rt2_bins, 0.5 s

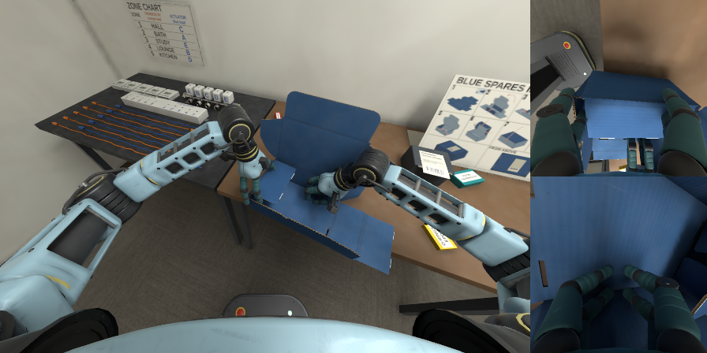R 443 -160 845, 25 34 -91, 24 88 40, 11, tips 19 -14 131, 19 14 131, -19 14 132, -19 -14 131. L 443 16 905, 1 -21 -98, 94 -34 9, 112, tips 18 66 131, 19 -66 131, -19 -52 135, -19 70 129. Base. Head 0 52. Camera 123 0 1347, 62 0 -78, 0 -100 0

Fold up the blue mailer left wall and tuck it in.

0 128 127 128 128 128 128 191 127 129 128 128 128 128 128 128 128 128 129 128 117 135 114 153 121 121 39 128 128 128 128 129 128 128 119 119 128 123 129 128 128 128 128 128
